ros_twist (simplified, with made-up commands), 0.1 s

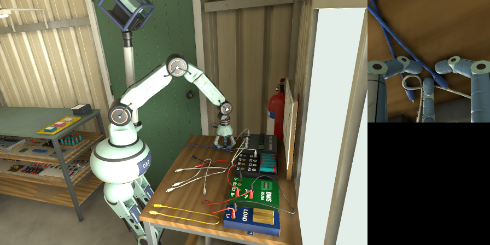R 478 236 0, -1 0 -100, 81 59 -1, 24, tips 0 -20 133, 17 10 133, -17 10 132. Base. Camera 714 -1019 711, -33 86 -39, 94 32 -9

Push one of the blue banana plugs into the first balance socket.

twist: {linear: {x: 0.000, y: 0.000, z: 0.000}, angular: {x: 0.00, y: 0.00, z: 0.00}}
gripper: {position: 0.015}
thumb: {thumb_x: 0.000, thumb_y: 0.000, thumb_z: 0.000}
index: {index_x: 0.000, index_y: 0.000, index_z: 0.000}
middle: {middle_x: 0.000, middle_y: 0.000, middle_z: 0.000}
cmd_vel: {linear: {x: 0.000, y: 0.000}, angular: {z: 0.00}}
